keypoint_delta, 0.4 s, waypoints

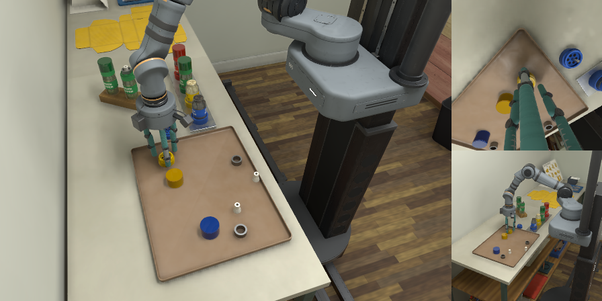R -179 730 701, 0 100 1, -31 -1 95, 55. Base. Camera 766, 0 71 70, 100 0 0

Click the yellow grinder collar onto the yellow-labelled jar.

R500500500488499538513500462 B500500500
